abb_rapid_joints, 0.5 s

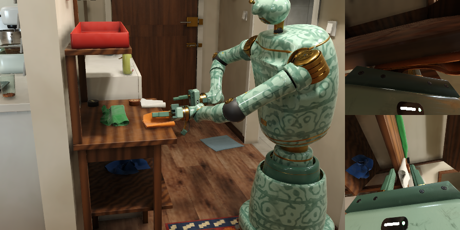R joints 58 71 -99 128 -30 -84 53, 499 -299 804, 100 2 -10, 10 -1 100, 40. L joints 71 -10 -99 64 -3 -97 -70, 636 -107 812, 100 -1 0, 1 91 42, 27. Torso joints 199. Base. Camera 848 1419 1324, -18 -93 -31, -98 19 0
T_ROB_R: MoveAbsJ [58.0,70.8,-99.1,127.8,-30.1,-83.8,52.9], vmax, fine, tool0;
T_ROB_R: g_MoveTo 40.4;
T_ROB_L: MoveAbsJ [70.9,-9.7,-99.0,64.4,-3.1,-97.1,-69.6], vmax, fine, tool0;
T_ROB_L: g_MoveTo 26.9;
Set_torso [199.0];
Set_base [0.0,0.0,0.0];

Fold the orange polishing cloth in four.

T_ROB_L: MoveAbsJ [69.7,-10.6,-96.6,63.8,-5.0,-96.9,-64.1], vmax, fine, tool0;
T_ROB_L: g_MoveTo 29.9;
Set_base [0.0,-0.1,0.0];
